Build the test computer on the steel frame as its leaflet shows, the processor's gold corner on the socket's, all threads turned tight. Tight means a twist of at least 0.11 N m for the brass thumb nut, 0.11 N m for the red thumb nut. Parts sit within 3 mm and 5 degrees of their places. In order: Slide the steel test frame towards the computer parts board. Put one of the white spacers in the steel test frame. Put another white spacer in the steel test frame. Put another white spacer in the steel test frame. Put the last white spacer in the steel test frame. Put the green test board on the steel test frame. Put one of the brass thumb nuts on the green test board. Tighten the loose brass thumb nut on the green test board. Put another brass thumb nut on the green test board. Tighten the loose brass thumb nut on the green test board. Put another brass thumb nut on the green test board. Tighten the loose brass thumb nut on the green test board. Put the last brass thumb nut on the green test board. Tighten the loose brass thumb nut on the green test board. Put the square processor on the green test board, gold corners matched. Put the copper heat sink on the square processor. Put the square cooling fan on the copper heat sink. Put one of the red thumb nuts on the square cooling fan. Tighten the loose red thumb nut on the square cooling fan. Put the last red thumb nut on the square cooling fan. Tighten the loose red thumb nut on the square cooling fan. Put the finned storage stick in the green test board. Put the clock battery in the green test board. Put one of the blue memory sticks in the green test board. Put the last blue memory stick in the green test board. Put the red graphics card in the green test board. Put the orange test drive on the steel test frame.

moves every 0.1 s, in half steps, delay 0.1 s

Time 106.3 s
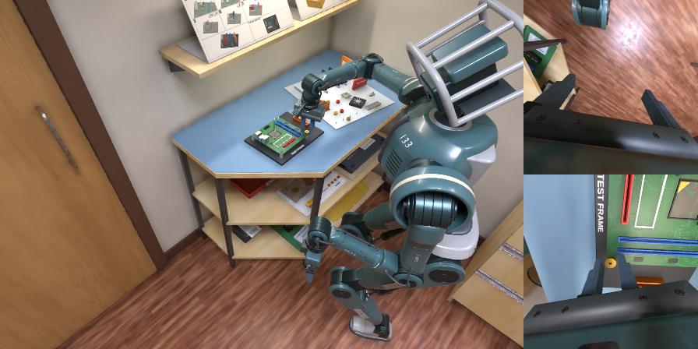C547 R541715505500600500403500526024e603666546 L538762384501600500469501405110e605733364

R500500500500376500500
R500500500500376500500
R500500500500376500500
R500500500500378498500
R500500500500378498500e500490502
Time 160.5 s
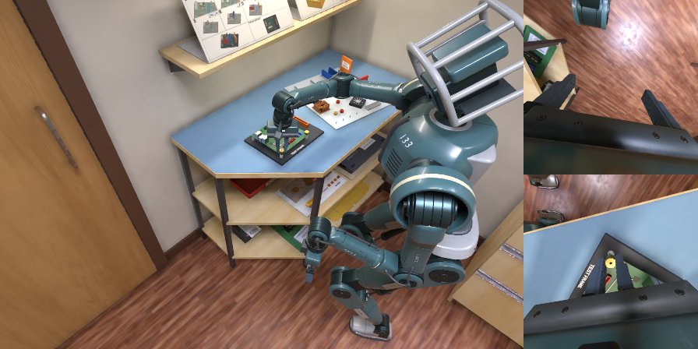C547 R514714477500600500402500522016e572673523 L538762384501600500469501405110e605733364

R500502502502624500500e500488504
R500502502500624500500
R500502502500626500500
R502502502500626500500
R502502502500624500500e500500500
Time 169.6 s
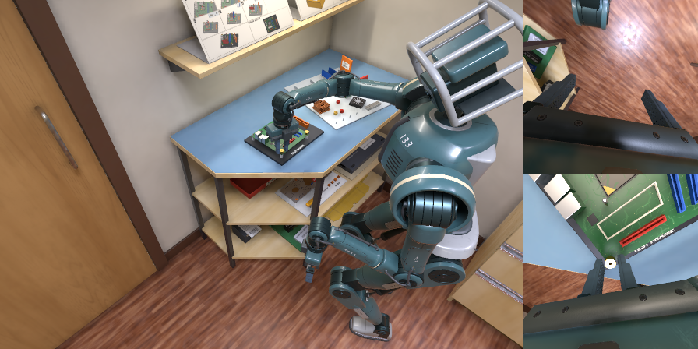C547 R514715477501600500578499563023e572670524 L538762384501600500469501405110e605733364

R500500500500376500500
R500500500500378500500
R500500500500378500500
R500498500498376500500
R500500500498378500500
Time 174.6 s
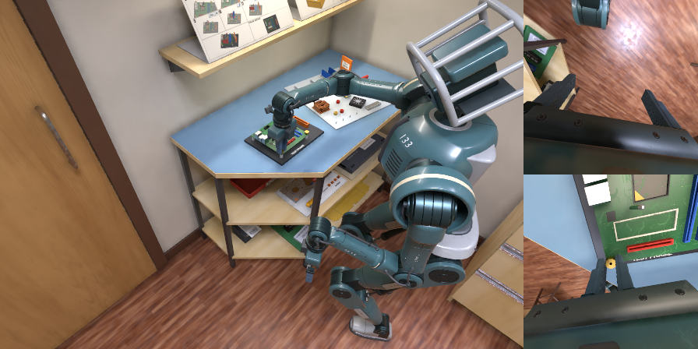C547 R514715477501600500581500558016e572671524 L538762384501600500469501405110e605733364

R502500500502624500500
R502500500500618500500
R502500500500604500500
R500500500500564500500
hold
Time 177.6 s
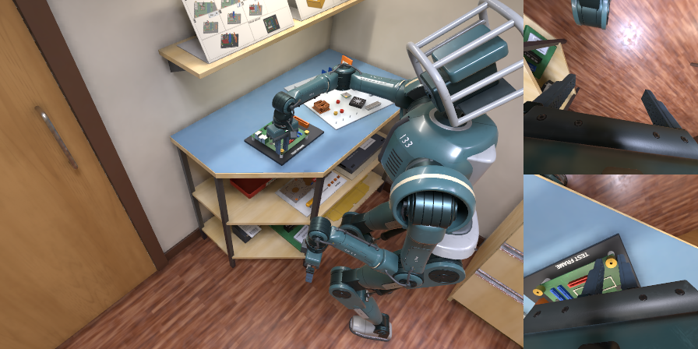C547 R514715477500600500424500435023e572664525 L538762384501600500469501405110e605733364

R500500500500378498500
R500500500500378498500
R500500500500386500500
R500500500500426500500
R500500500500472500500
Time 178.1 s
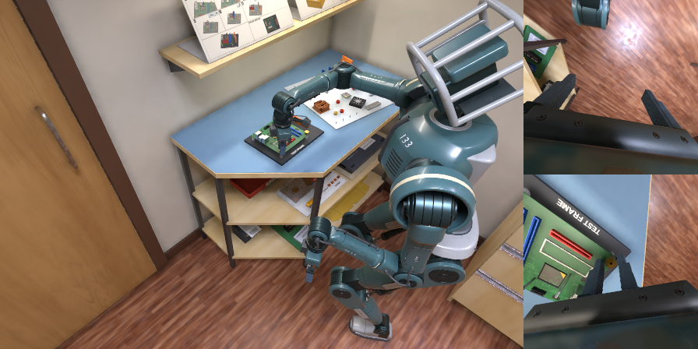C547 R514715477501600500529500404023e572663525 L538762384501600500469501405110e605733364

hold
R500500500500500500500
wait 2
R500500500500524500485
R500500500500552500500
R500500500500584500500
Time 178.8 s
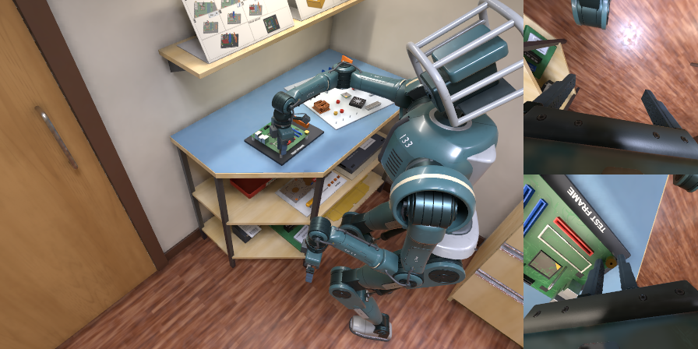C547 R514715477501600500528500404021e572663525 L538762384501600500469501405110e605733364

R500500500500608500500
R500500502502622500500
R500500502502624500500
R500500502502626500500
R500500502502624500500
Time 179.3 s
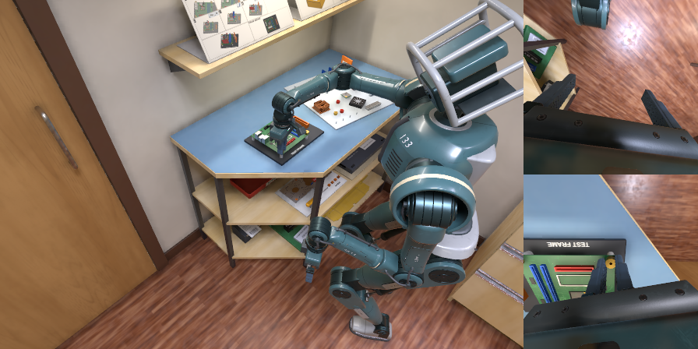C547 R514715477501600500440501420015e572664525 L538762384501600500469501405110e605733364

R500500502502624500500
R500500502502626500500
R500500502502624500500
R500500502502626500500
R500500502502626500500
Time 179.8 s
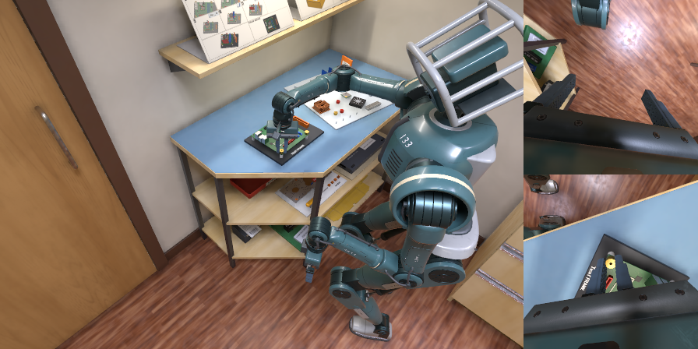C547 R514715477501600500404501529015e572666525 L538762384501600500469501405110e605733364

R500500502500624500500
R502500502500624500500
R502500502502624500500
R502500502502624500500
R502500502502624500500
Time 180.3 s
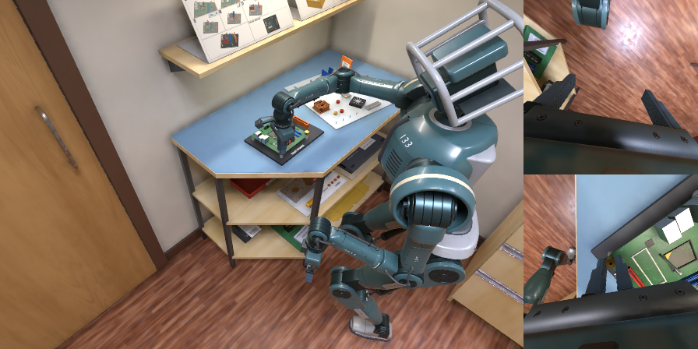C547 R514715477501600500483500599015e572668524 L538762384501600500469501405110e605733364

R502500502502626500500
R502500502500626500500
R502500502500624500500
R502500500500624500500
R502500500500626500500
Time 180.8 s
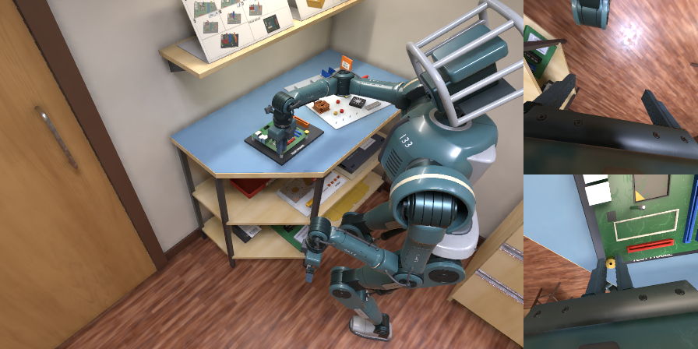C547 R514715477500600500581500559015e572671524 L538762384501600500469501405110e605733364

R502500500500624500500
R502500500500616500500
R502500500500604500500
R500500500500566500500
hold
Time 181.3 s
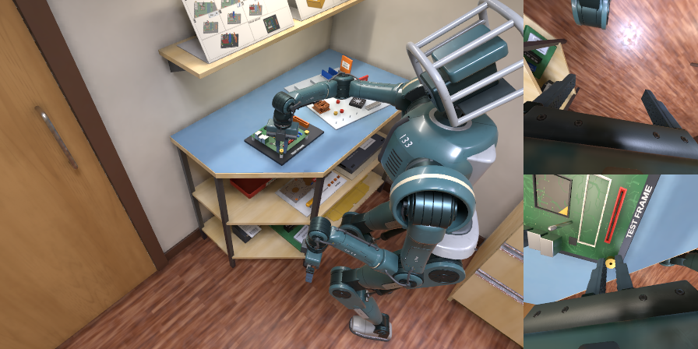C547 R514715477500600500593500463015e573674523 L538762384501600500469501405110e605733364

hold
hold
R500500500500474500510
R500500500500446498508
R500500500500414498500
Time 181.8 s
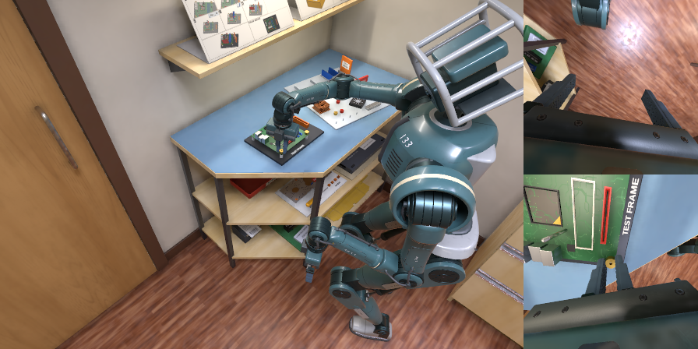C547 R514715477500600500593500465019e573673523 L538762384501600500469501405110e605733364

R500500500500392500500
R500500500500380502500
R500500500500376500500
R500500500500376500500
R500500500500378500500
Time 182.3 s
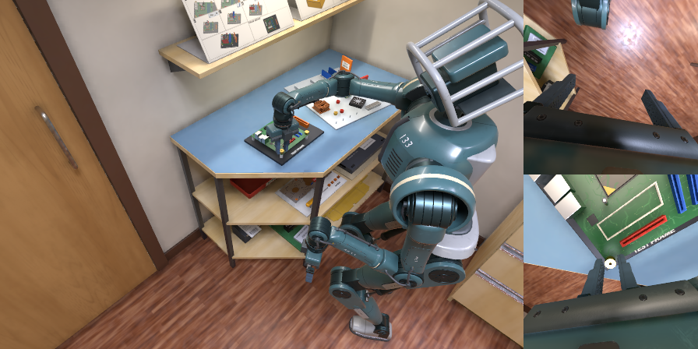C547 R514715477501600500584499554023e572671524 L538762384501600500469501405110e605733364

R500500500500378500500
R500500500500376498500
R500500500500376498500
R500498500498376500500
R500500500498378500500
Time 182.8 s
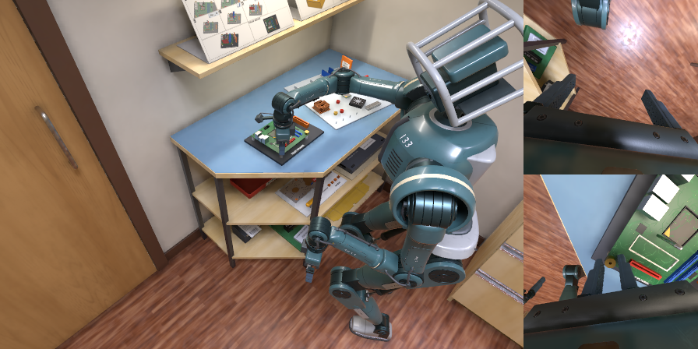C547 R514715477501600501479500598023e572667524 L538762384501600500469501405110e605733364

R500500500500378500500
R500500500500376500500
R500500500500376500500
R500500500500376500500
R500500500500378500500
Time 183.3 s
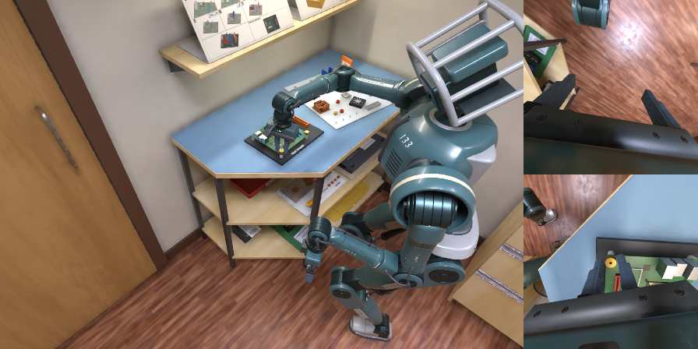C547 R514715477501600501403500526023e572665525 L538762384501600500469501405110e605733364

R500500500500376500500
R500500500500378498500
R500498500500376498500
R500500500498376500500
R500500500498376500500
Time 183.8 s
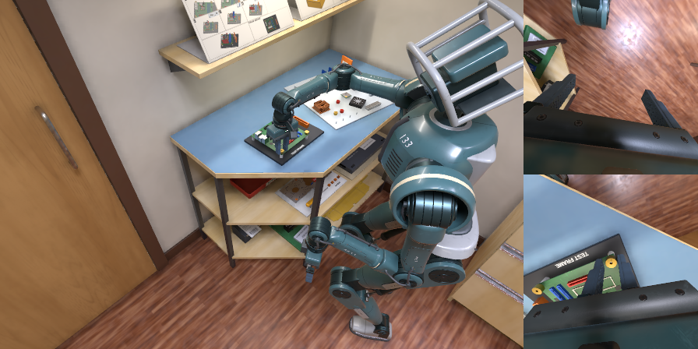C547 R514715477501600500433501425023e572664525 L538762384501600500469501405110e605733364

R500500500500386500500
R500500500502426500500
R500500500500470500500
R500500500500494500500
hold
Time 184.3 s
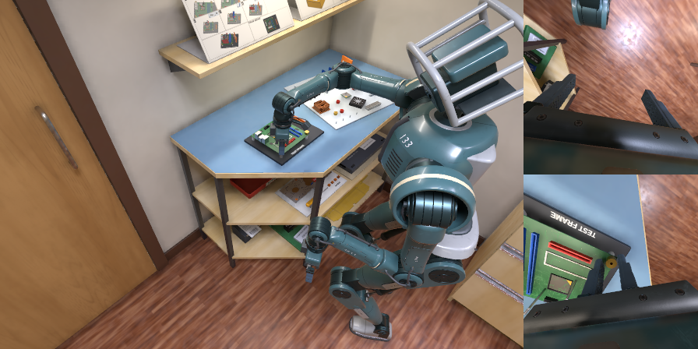C547 R514715477501600500493500400023e572663525 L538762384501600500469501405110e605733364

R500500500500504500485
R500500500500524500500
R500500500500550500500
R500500502500584500500
R500500502500608500500
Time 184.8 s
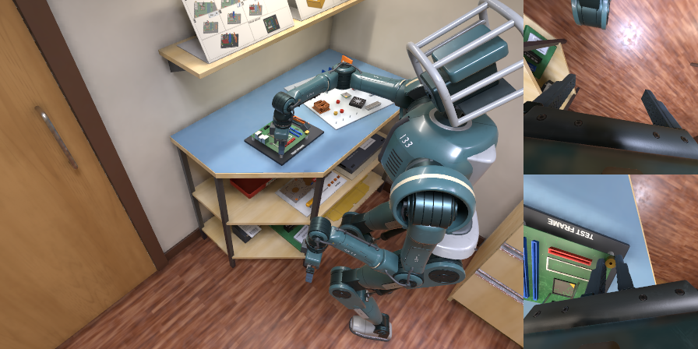C547 R514715477501600500470500405016e572664525 L538762384501600500469501405110e605733364

R500500502500622500500
R500500502500624500500
R500500502500626500500
R500500502500626500500
R500500502500626500500
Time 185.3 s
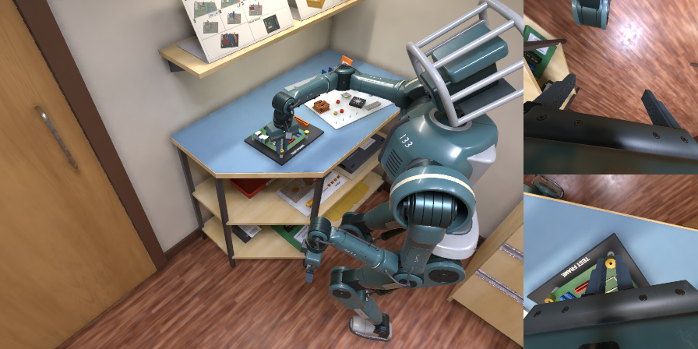C547 R514715477501600500404501471016e572665525 L538762384501600500469501405110e605733364

R500500502502624500500
R500500502502624500500
R500500502500626500500
R500500502500626500500
R502500502500626500500
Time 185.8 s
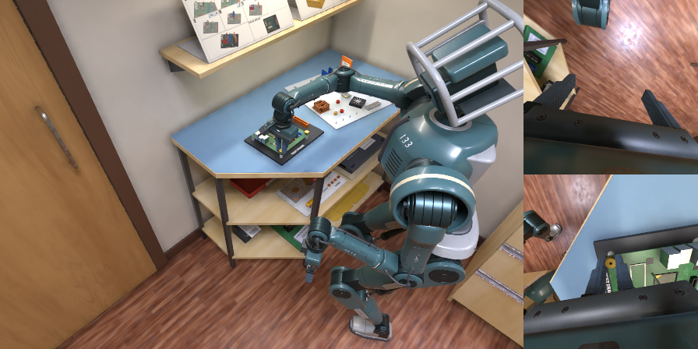C547 R514715477500600500440500580016e572667524 L538762384501600500469501405110e605733364

R502500502500624500500
R502500502500620500500
R502500502500598498500
R502500502500576498500
R502500502500562500500
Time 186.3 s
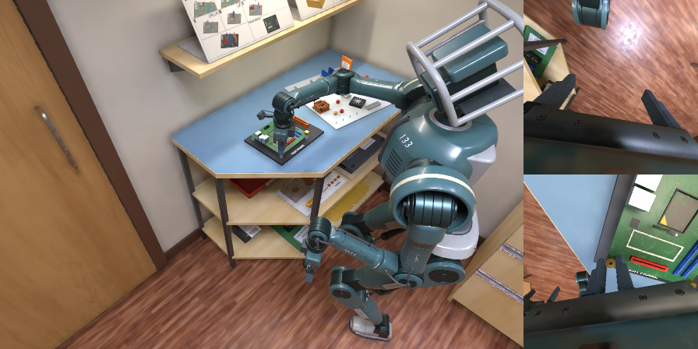C547 R514715477501600500534500594016e572669524 L538762384501600500469501405110e605733364

R502500502502558500500
R502500502502558498500
R500500502500556498500
R500500502500544500500
R500500502500530500500
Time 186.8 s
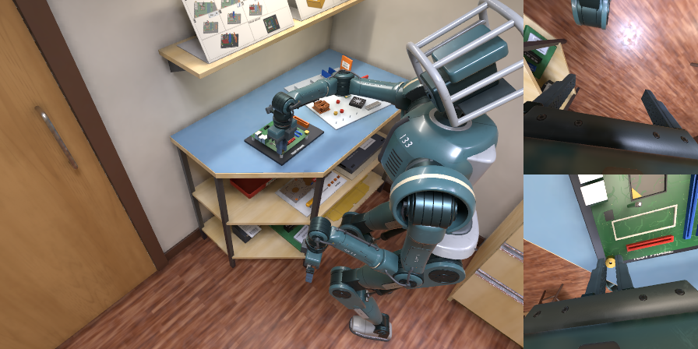C547 R514715477501600500576500565016e572670524 L538762384501600500469501405110e605733364

R500500502502522500500
R500500502502520500500
R500500502500520500500
R500500502500520500500
R500500502500520500500
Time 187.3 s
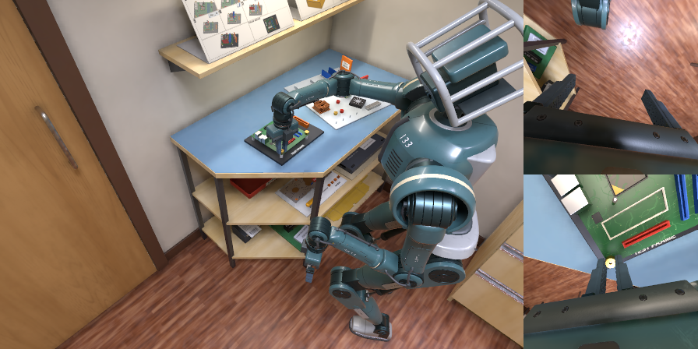C547 R514715477501600500587499550015e572671524 L538762384501600500469501405110e605733364

R500500500500500500500
hold
hold
hold
hold
R500500500500498500510
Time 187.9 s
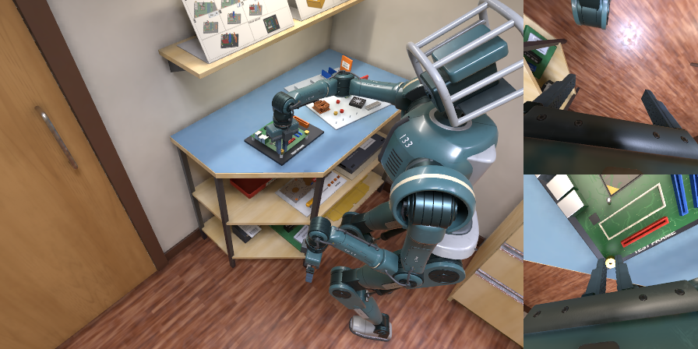C547 R514715477501600500588500548015e572671524 L538762384501600500469501405110e605733364

R500500500500498500508
hold
hold
hold
R500488500
R502472502
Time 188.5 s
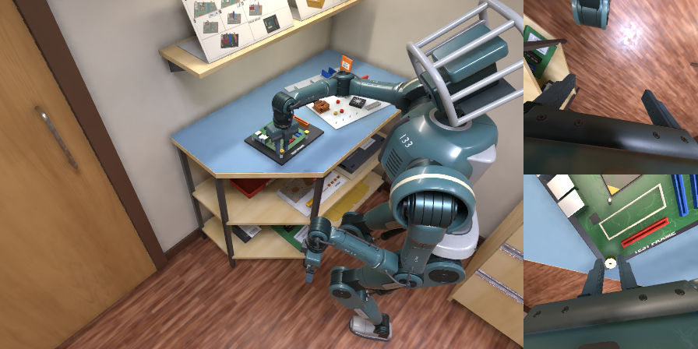C547 R514714477501600500588499548023e572671524 L538762384501600500469501405110e605733364

R511456511500496500500
R524448526500492500500e519464528
R545456550500482500500e543458552
R565476570500468500504
R578500585500460498500
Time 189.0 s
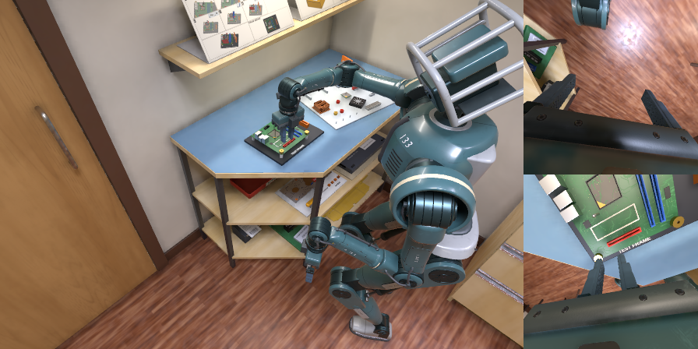C547 R523704487500600500580500559023e580663533 L538762384501600500469501405110e605733364

R580510589500456500500
R583518591500456500500
R583520591500456498500
R583520591500454498500
R581518591500454500500
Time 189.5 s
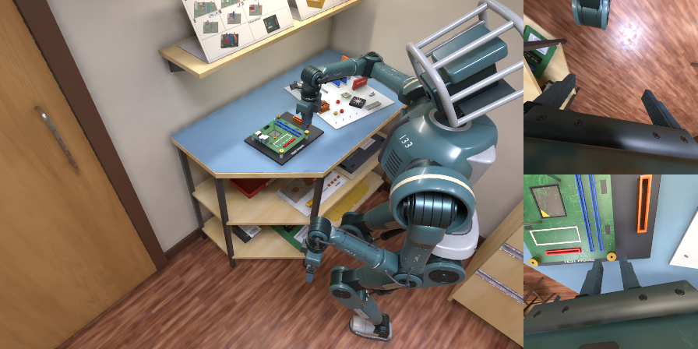C547 R544708510500600500551500586027e608664548 L538762384501600500469501405110e605733364

R581518591500456500500
R581518591502456498500
R580518589502456498500
R578518587500456500500
R574518582500460500500
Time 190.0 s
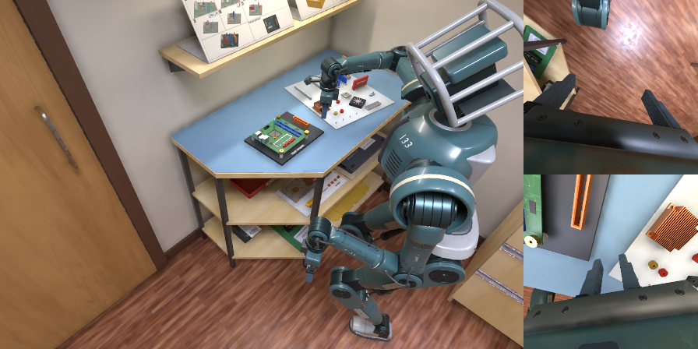C547 R565713534501600500514500599027e638660551 L538762384501600500469501405110e605733364

R563518571500464500500
R549518554500472500500
R536518539500484500500
R520514524502492500500
R509508511
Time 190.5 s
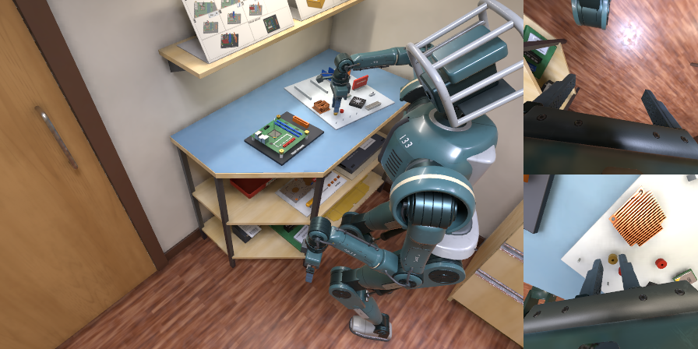C547 R577717547500600500493500600027e652656549 L538762384501600500469501405110e605733364

hold
hold
hold
R500504496498502500500
R501510494
R501514494500502498500
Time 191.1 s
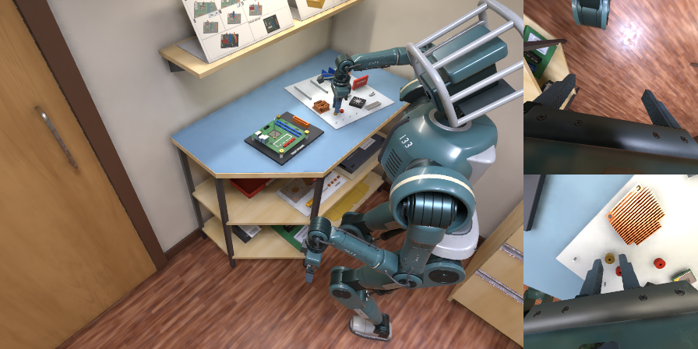C547 R577719546500600499494501600027e652656548 L538762384501600500469501405110e605733364

R502514498
R500514498
R500512500
R500508500
hold
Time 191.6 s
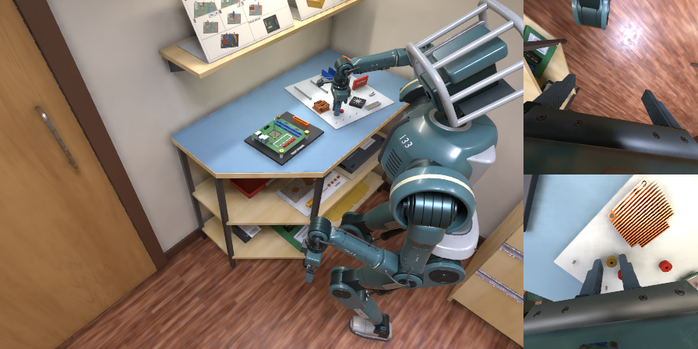C547 R577722546501600500494500600027e651656549 L538762384501600500469501405110e605733364

hold
R500500500500500500481
hold
hold
hold
hold
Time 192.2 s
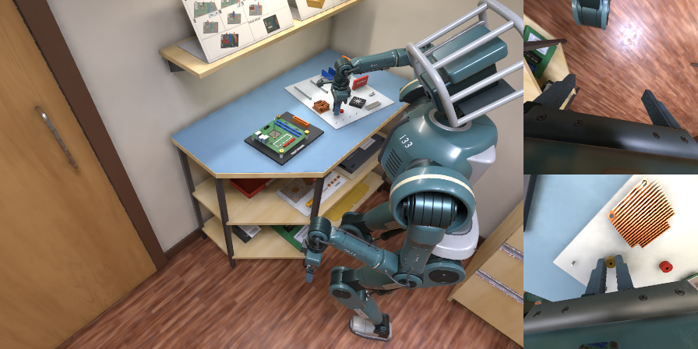C547 R577722546501600500494500600015e651656549 L538762384501600500469501405110e605733364

hold
R498480500
R492458499500498500500
R471446491500484502500
R448446483498466500500
R423458475500442500500e423516517
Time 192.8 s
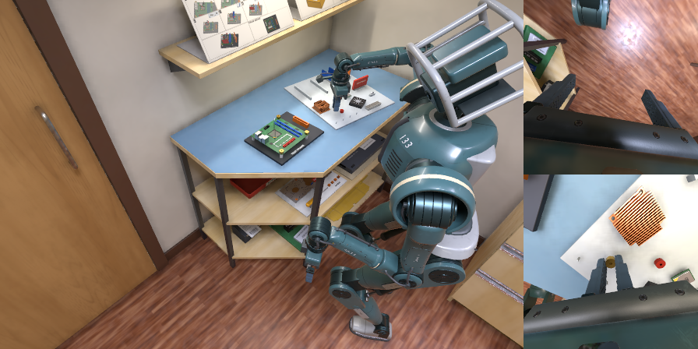C547 R573714545500600500487500599015e647657550 L538762384501600500469501405110e605733364

R405472468500422500500e401518513
R394484465500412500500
R392492466500410500500
R392494466500410502500
R392496464500408502500
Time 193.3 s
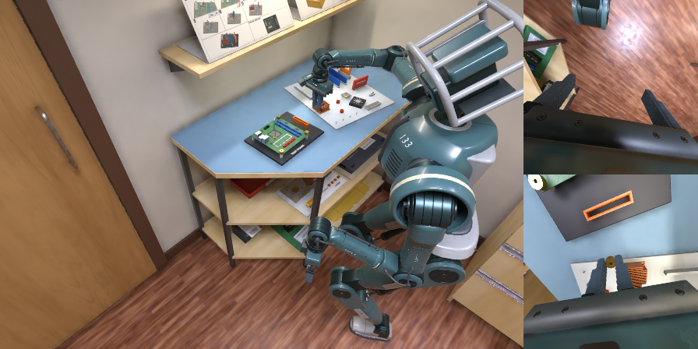C547 R551708537502600499431502572015e624661551 L538762384501600500469500405110e605733364

R392496464500408502500
R392496464500408502500
R394494463500408502500
R394496459500408502500
R396496455500410502500
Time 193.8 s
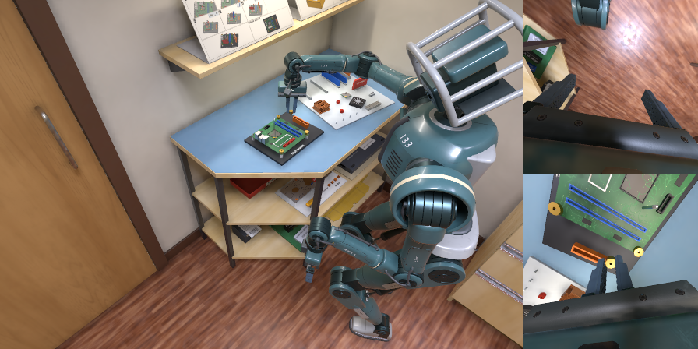C547 R523707528501600499400501498015e596663543 L538762384501600500469500405110e605733364

R399496451500410502500
R403496445500408502500
R410496440500412502500
R422498439500420502500
R435500444502430502500
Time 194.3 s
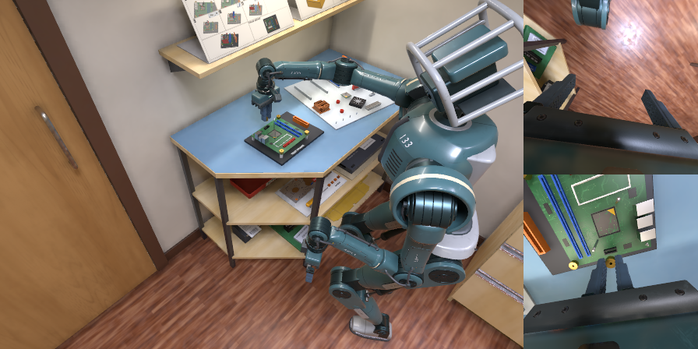C547 R496706513501600499438500422015e568659520 L538762384501600500469500405110e605733364

R452506456502450502500
R467510469500468502500
R483508486500484502500
R493504495
hold
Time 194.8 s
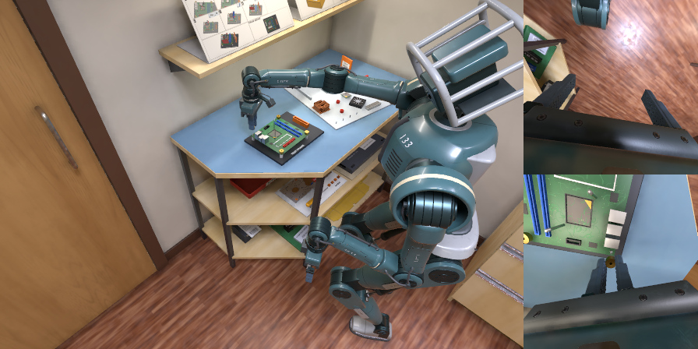C547 R486707504500600500467500405015e561658509 L538762384501600500469501405110e605733364

hold
R502504500
R504508500
R502514500
R500518500
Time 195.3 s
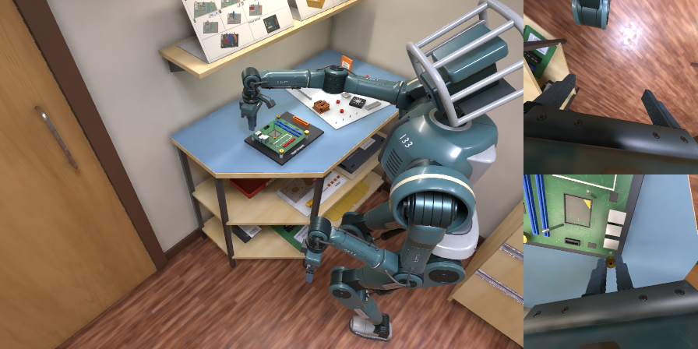C547 R487708504500600500467500406015e561659510 L538762384501600500469501405110e605733364

R500520500
R500520500
R500520500
R500518500498504500500
R500512500498526500500
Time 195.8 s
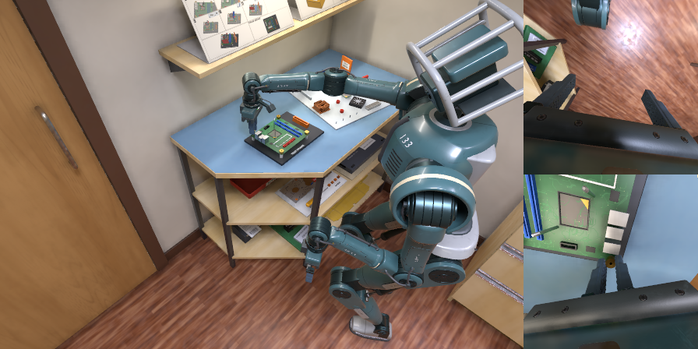C547 R487713504500600500467500406015e562661510 L538762384501600500469501405110e605733364

R498504502500550498500
R498500500500564498500
R498500502500566500500
R498500502500566500500
R498500502502562500500
